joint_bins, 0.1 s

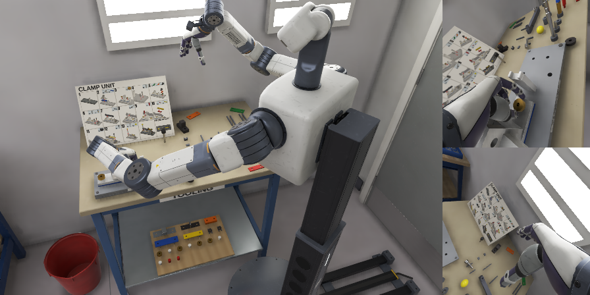R joints 79 15 -43 96 41 -115 49, 592 -74 462, 0 0 -100, 100 0 0, 96, tips 15 -12 123, 21 106 124, 4 106 125, -13 107 122, -28 104 102. L joints 53 35 -55 48 98 -68 -78, 633 273 59, 0 -2 -100, -27 96 -2, 5, tips -2 -32 124, 32 -60 126, 7 -44 69, -10 -42 62, -22 -40 56. Torso joints 836. Base. Camera -319 777 1015, 51 -58 -63, -74 -67 2

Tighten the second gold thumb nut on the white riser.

128 128 128 128 128 128 128 255 128 128 128 128 128 128 128 128 128 128 128 128 128 128 128 128 128 128 128 128 128 128 36 133 131 128 124 125 128 128 128 128 128 128 128 128 128 128 128 128 128 128
